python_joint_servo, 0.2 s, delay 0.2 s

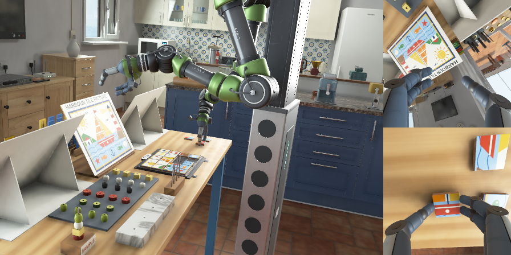R joints 41 -1 74 23 -106 36, 329 -386 23, 0 -1 -100, 21 -98 1, 45, tips 0 -32 146, 12 30 146, -12 30 146. L joints -3 -35 141 -51 -45 -89, 433 263 366, 75 -3 -66, 39 82 42, 53, tips 0 36 145, 12 -35 147, -12 -34 146. Torso joints 813. Base. Camera -377 1320 588, 40 -88 -26, -90 -43 9
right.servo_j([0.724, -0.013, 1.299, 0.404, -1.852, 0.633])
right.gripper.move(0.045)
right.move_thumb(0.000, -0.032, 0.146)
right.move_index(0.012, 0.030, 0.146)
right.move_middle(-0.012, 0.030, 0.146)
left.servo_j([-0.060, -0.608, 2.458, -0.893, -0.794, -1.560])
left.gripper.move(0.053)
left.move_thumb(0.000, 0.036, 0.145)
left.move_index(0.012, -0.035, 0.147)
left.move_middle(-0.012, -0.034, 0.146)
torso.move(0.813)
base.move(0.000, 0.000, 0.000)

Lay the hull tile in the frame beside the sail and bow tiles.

right.servo_j([0.591, -0.175, 1.574, 0.520, -1.889, 0.825])
right.gripper.move(0.030)
right.move_thumb(0.000, -0.028, 0.145)
right.move_index(0.012, 0.028, 0.145)
right.move_middle(-0.012, 0.027, 0.145)
left.gripper.move(0.054)
left.move_index(0.012, -0.036, 0.146)
